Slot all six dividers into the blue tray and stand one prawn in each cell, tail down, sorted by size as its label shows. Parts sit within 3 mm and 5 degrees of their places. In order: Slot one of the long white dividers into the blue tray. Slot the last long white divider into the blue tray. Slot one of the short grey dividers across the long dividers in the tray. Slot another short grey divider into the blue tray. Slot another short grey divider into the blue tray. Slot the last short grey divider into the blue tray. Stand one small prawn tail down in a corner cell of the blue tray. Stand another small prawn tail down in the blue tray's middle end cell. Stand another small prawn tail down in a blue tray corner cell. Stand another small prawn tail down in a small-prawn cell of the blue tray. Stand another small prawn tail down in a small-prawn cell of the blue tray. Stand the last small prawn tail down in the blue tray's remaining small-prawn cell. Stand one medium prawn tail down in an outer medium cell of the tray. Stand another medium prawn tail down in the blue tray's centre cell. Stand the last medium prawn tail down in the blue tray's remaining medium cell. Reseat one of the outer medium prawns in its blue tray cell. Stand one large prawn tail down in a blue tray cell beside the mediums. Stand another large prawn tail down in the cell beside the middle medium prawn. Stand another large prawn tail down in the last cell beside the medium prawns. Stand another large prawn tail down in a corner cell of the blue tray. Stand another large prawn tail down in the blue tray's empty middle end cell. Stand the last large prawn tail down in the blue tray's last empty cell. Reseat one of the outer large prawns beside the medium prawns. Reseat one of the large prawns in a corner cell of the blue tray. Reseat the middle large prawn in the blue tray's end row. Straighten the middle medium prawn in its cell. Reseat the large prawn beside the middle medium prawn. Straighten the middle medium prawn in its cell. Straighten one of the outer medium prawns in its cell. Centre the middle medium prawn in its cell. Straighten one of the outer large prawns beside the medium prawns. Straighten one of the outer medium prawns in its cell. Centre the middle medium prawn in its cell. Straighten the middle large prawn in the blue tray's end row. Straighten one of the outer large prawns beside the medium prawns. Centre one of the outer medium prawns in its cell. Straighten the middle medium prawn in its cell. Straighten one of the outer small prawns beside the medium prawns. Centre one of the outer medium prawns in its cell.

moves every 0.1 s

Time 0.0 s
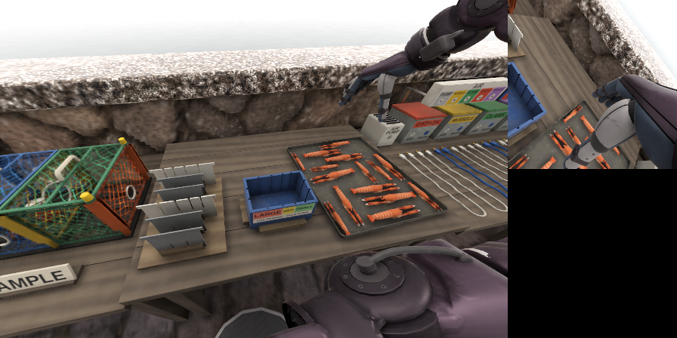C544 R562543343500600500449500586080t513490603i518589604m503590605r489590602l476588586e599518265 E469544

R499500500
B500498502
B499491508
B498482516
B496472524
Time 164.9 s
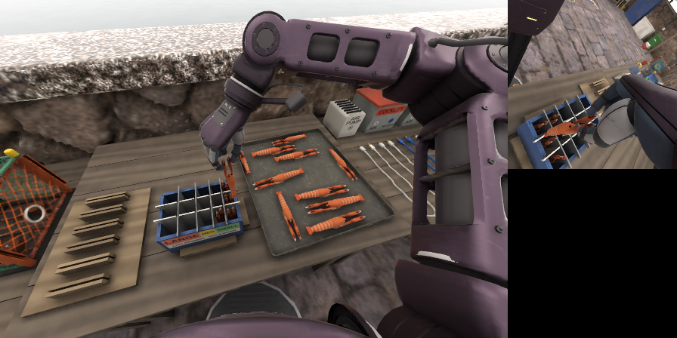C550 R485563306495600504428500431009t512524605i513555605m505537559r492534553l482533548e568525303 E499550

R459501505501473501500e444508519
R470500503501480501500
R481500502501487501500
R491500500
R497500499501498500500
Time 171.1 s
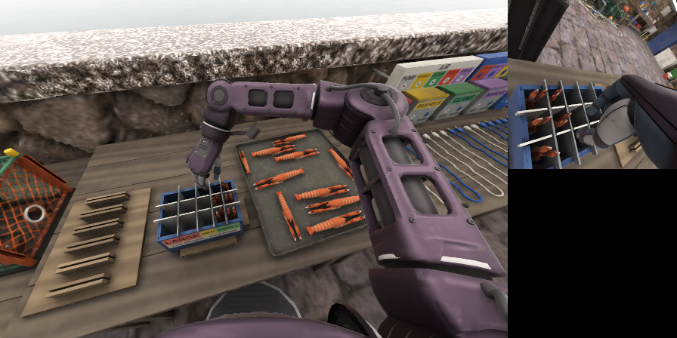C550 R474588314494600503445499417011t513523605i513556606m505537562r492533555l482533550e548541312 E499550

R508504543506513505500t500502499i500497499
R510508554508516506500t500503499i500496499m500500499r500500499l500500499
R511511558508517506500m499500500l499500500e510507499
R511518556508517505500t500502500i500497500m500500499l500500499
R511524555508517505500m500500498r500501499
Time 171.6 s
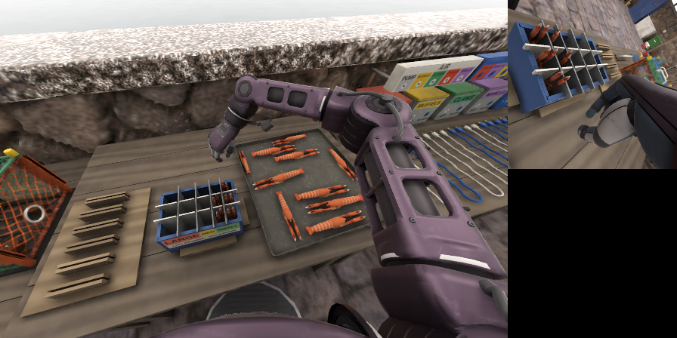C550 R479594341488598517424502435005t513526604i513551605m505537561r492533555l482533549e552545312 E499550

R510530553508516505500t500501500r500501498l501500498
R510533553508516505500t500501500i500499500m500500501r500500501l500500501
R509534552508515505500t500499500i500502500e488525501
R509533551508515505500m500500502e483524501
R508531549508515505500e477524500
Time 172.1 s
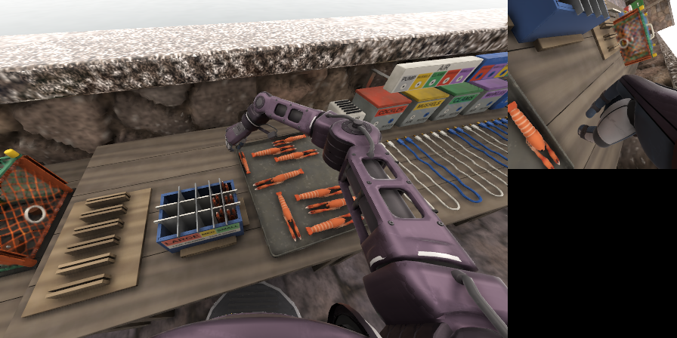C550 R484610368486594532410501457005t513526604i513552605m505537562r492534555l482533550e548557312 E499550

R507529545508514504500e470524500
R504522534506510503500
R502514521504507502500
R500506510
hold
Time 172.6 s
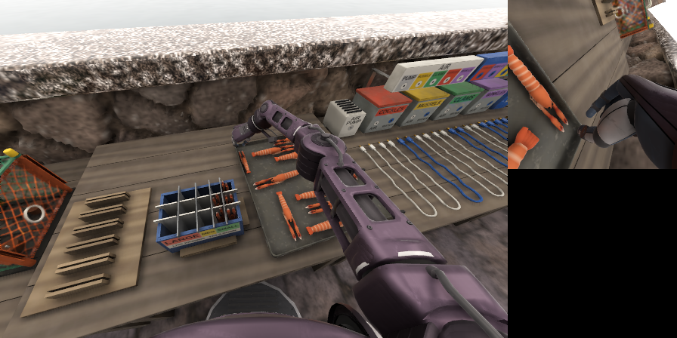C550 R487618381487591540405500469006t513526604i513552605m505537562r492534555l482533550e535565312 E499550

hold
hold
R503505498
R507512497501501500500
R509519497
R509521497500501500500
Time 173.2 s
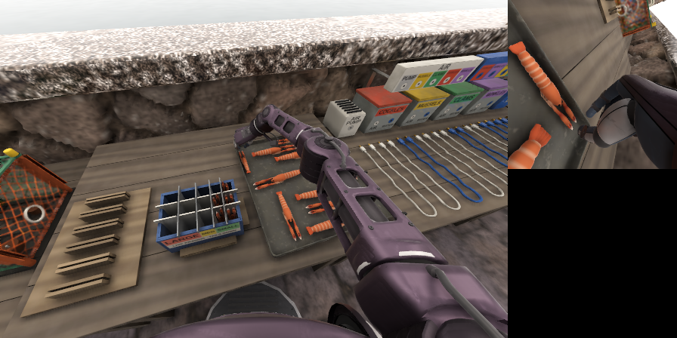C550 R489622380487590541405500470006t513526604i513552605m505537562r492534555l482533550e538568311 E499550

R506519498
R502514498500501499500
R501507499500504499500
R503502500500507500500
R507500501500512500500
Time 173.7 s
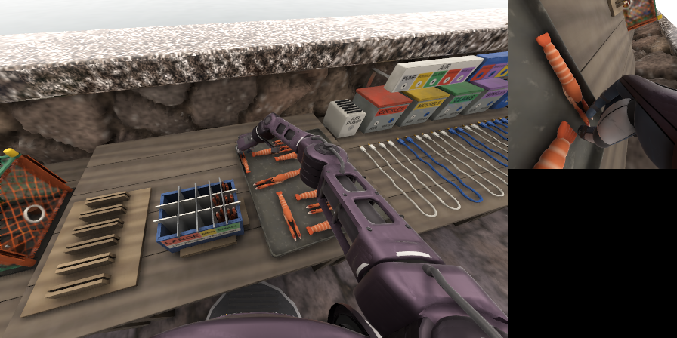C550 R491628380490591541403500475006t513526604i513552605m505537562r492534555l482533550e540571311 E499550

R508500501501515500500
R507499500501514500500
R505498499500510500500
R502494499e508491501
R499491499t500493500i499507500e503490502
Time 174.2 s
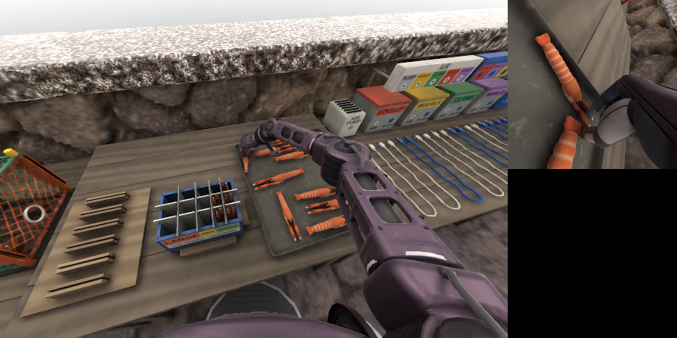C550 R495628381498591542400500494006t513526604i513553605m505537562r492534555l482533550e550569311 E499550

R495489500
R491490500
R489492500500500500500
R490494500
R493496500
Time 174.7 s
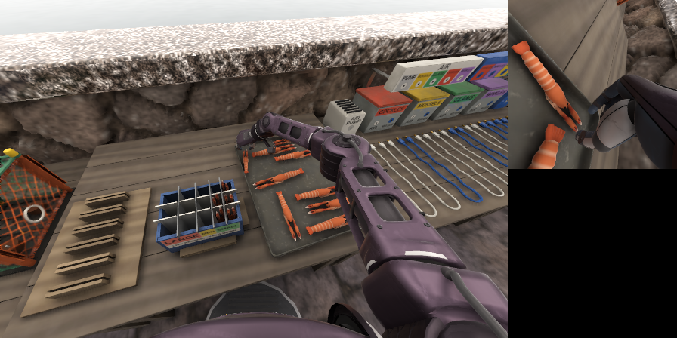C550 R491623381498591542400500494016t513519604i512559605m505537562r492534555l482533550e548566311 E499550

hold
hold
hold
R501506501
R502512502
R501515501
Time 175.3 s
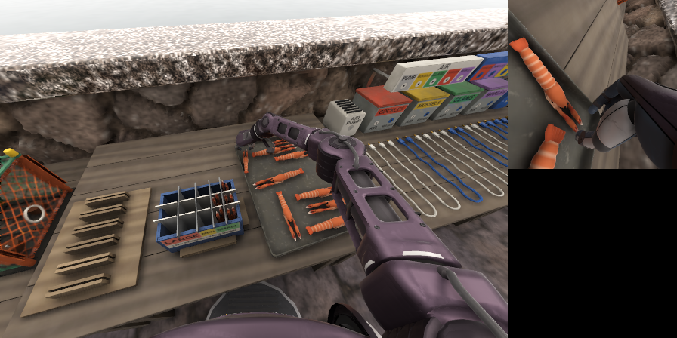C550 R491625382498591542400500494016t513519604i512559605m505537562r492534555l482533550e546567311 E499550

R499514500
R499509499
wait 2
Rt500502500i500498500
Rm500500498r500500499l500500499
Rt500502500r500500498l500500498
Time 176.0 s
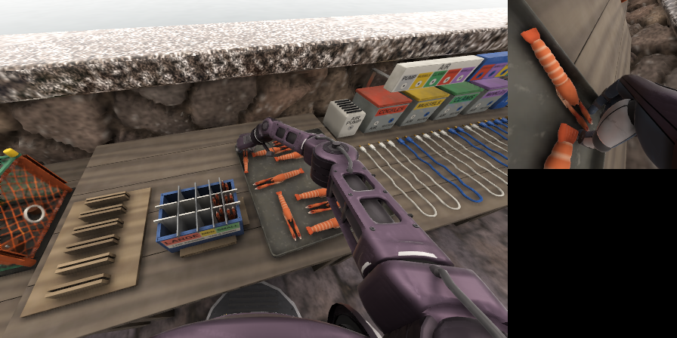C550 R491629382498591542400500494014t513520604i513558605m505537561r492534555l482533549e544570311 E499550

Rt500502500i500498500m500500498
hold
Rt500502500i500498500m500500499r500501499
hold
Rt500502500i500498500
R500495499
R500487498t500502500i500498500
R500475495497500500500i500497500
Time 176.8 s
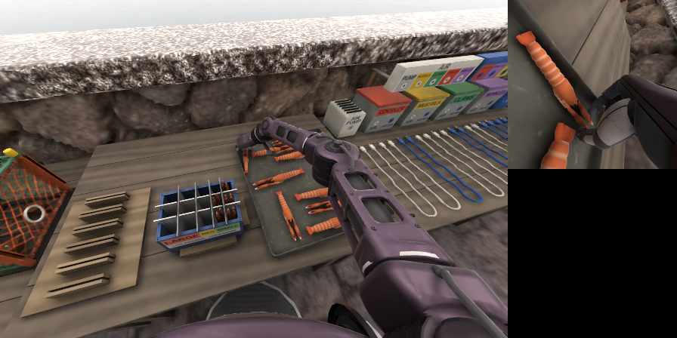C550 R491627382498591542400500494010t513523604i513556605m505536559r492535553l482533548e545569311 E499550

R500464492494500500500t500502500
R499455487490500500500t500503499e509466504
R500450481486500499500i501497499e509462502
R500448475485500499500i501496499
R500447471486500499500t500503500
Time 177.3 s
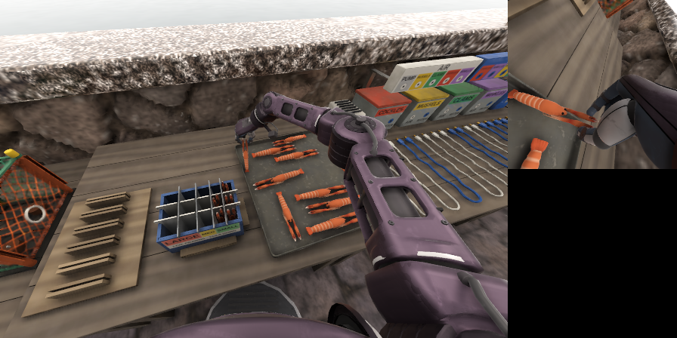C550 R492607375499597526400500494009t513524604i513555605m505536559r492535553l482533548e551554312 E499550

R498443470490502499500
R494439472496504500500e519457492
R489438470500508500500e518453489
R486441465502510500500e515449485
R482446459502513500500
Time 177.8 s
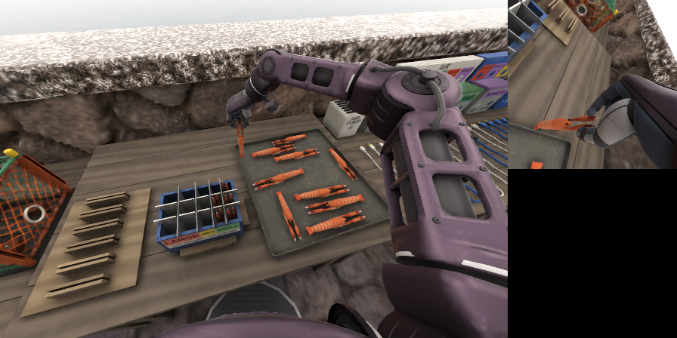C550 R489578360501598520400500504009t513524605i513555605m505536559r492535553l482533548e560532308 E499550

R479453452503515500500
R475465446503517500500
R473480440502519499500e484437466
R472491438501520500500e470435460
R474498441501519500500e465446461
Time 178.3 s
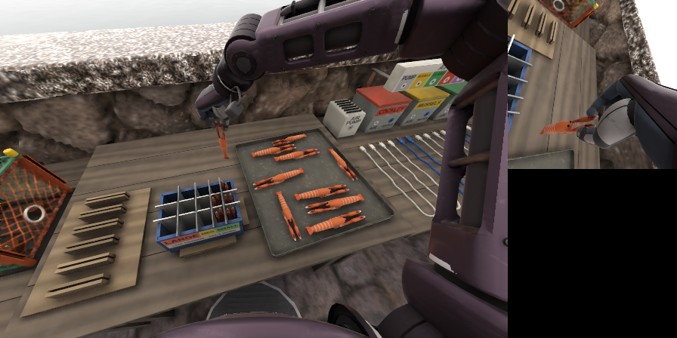C550 R477563334508597523405500533009t513524605i513555605m505536559r492535553l482533548e555502293 E499550

R479500451501516500500e471467473
R486501465501512500500e483486488
R492500481500507500500e492497498
hold
R498500498499501500500
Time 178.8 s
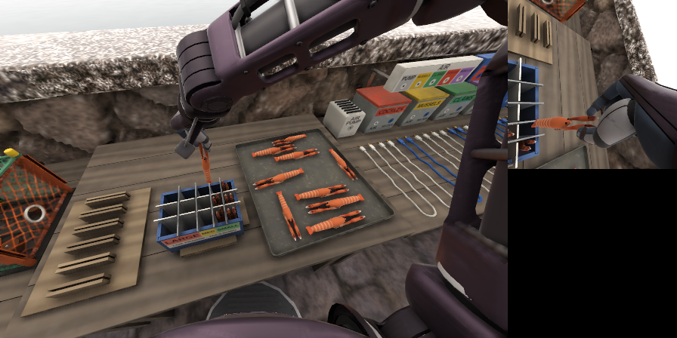C550 R472563319513596523413500549009t513524605i513555605m505536559r492535553l482533548e547493286 E499550

hold
hold
R500505499e502504505
R500511499499500501500e504509510
R501520499499500502500e505515515
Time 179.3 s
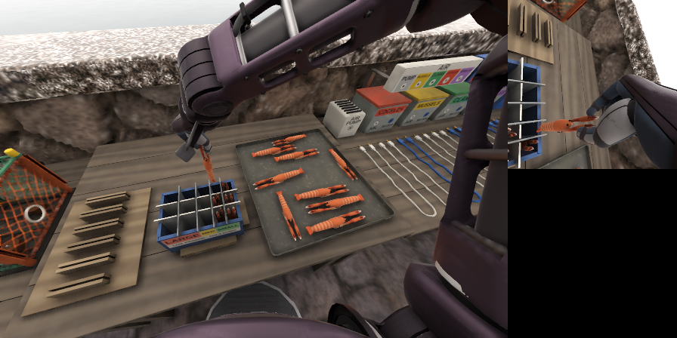C550 R472565319512597522413500549009t513524605i513555605m505536559r492535553l482533548e548495288 E499550

R501526499498500503500
R501524499
R500517499t502504499i500498499
R499509498
hold
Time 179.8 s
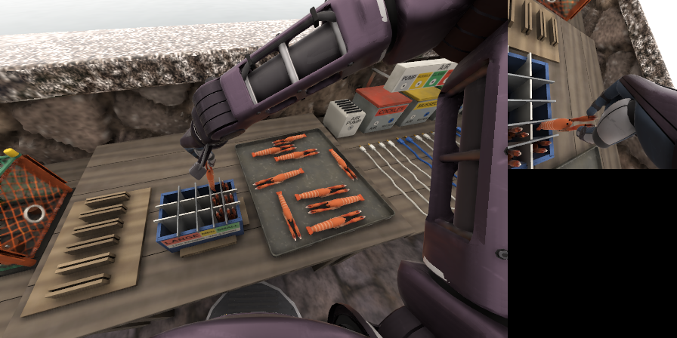C550 R472574318510597521413498549009t514524604i513555605m505537559r492535553l482533548e548500293 E499550

hold
Rt499503500i500496500
R499499500
hold
hold
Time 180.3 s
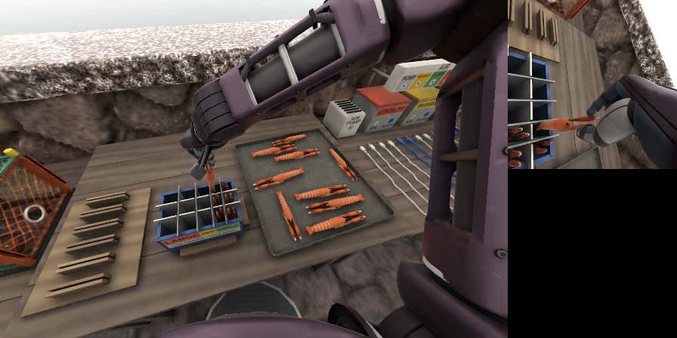C550 R472574318510597521413498549009t513524605i513555606m505537559r492535553l482533548e548500293 E499550

R499509499501500500500
R499520499502500499500e496514513
R499534500503500498500e494527522
R499543500504500497500
R499547500505500497500
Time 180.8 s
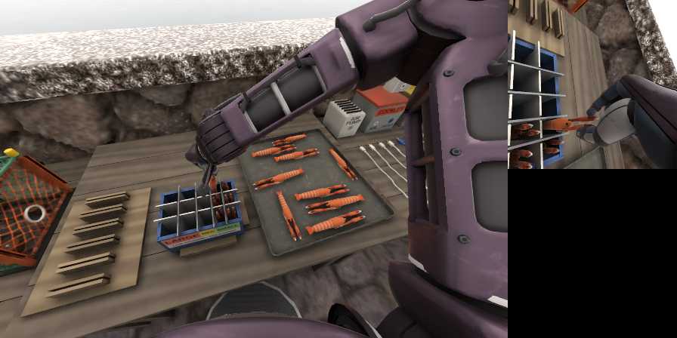C550 R472586318512596524413499549009t513524605i513555606m505537559r492535553l482533548e545509300 E499550

R499545499505500497500e490542524
R499534499e495537519
R500521499501500499500e498525511
R500509499e499509504
hold
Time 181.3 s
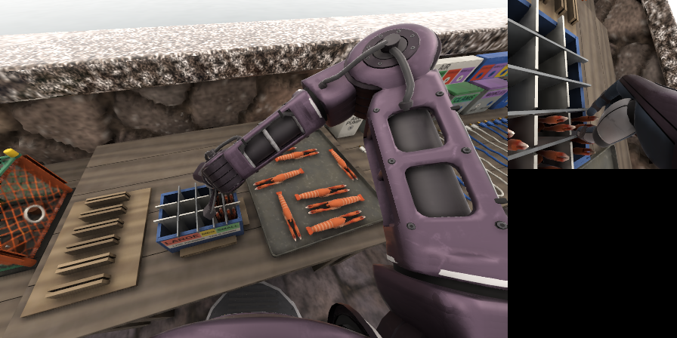C550 R472601318515595528413499549009t513524605i513555606m505537559r492535553l482533548e543523308 E499550

hold
hold
Rt500502499i500498499
Rt500501500i500499500
Rt500498500i500502500
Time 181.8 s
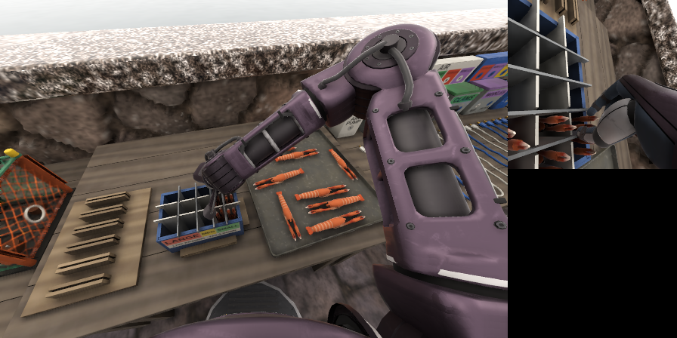C550 R472601318515595528413499549009t513524605i512555606m505537559r492535553l482533548e543523308 E499550

Rt500496500i500504500
Rt500493500i500506500
Rt500495500m500500502r500500501l500500501
Rt500496500i500502500r500500502
Rt499496500m500500502l500500501
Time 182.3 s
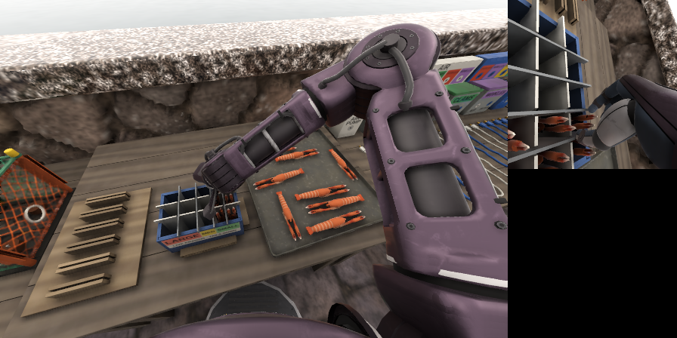C550 R472601318515595528413499549017t513519605i513562606m505536561r492535554l482533549e543523308 E499550

Rl501500501
Rm500500501r500499501
R499498500
R499492500t500501500
R499484500
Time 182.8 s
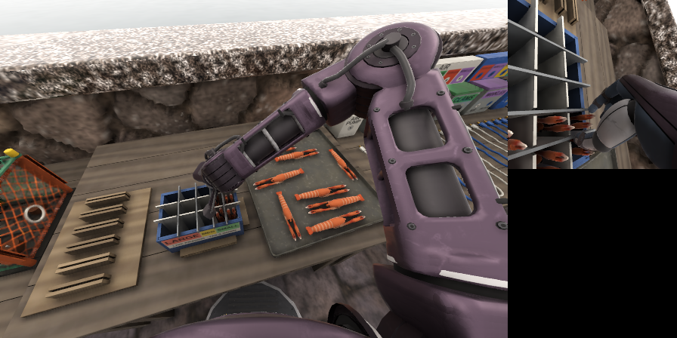C550 R472600319515595528413499549020t512516605i513561606m505536562r492534555l482533550e543522307 E499550

R501475501
R502471502
R503474504
R502481504
R501490503
